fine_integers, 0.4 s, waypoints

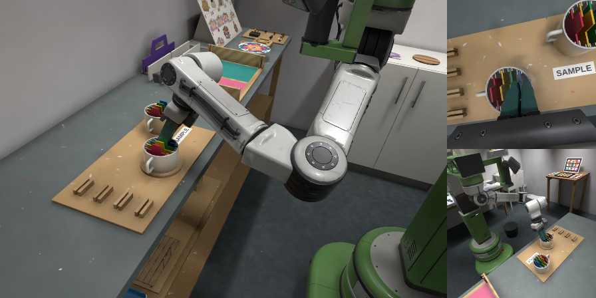R 758 169 89, 41 -2 -91, -6 -100 0, 8. Camera 448 833 579, 18 -79 -58, -96 -28 9
75822,16892,8888,30609,-929,6537,776

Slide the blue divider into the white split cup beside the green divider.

75749,16857,10254,30609,-930,6538,4776
